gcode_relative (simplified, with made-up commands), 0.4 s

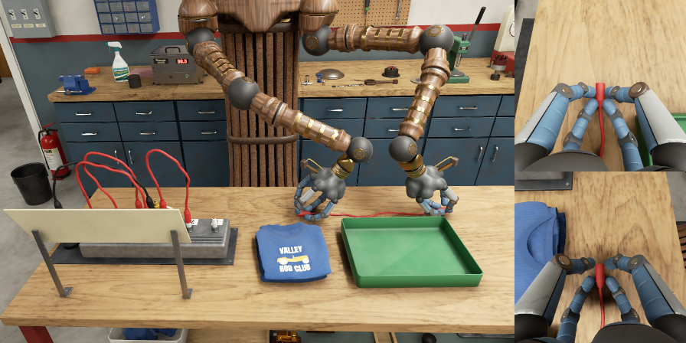R 641 156 29, -2 -59 -81, -69 60 -42, 36, tips 0 -26 179, 26 0 179, 0 30 179, -29 0 179. L 642 620 29, -1 59 -81, 70 58 41, 18, tips 0 25 178, 25 0 179, 7 -12 175, -12 7 175. Base. Camera 1666 50 787, -86 -4 -51, -3 100 -3

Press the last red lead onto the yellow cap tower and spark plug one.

T1 G91 G1 X0.3 Y8.8 Z-0.1 A-0.1 B0.0 C1.0 S36.5
T1 M100 (middle) 0.3 -1.2 -0.1
T2 G91 G1 X0.0 Y0.0 Z0.0 A0.0 B0.0 C0.0 S3.7
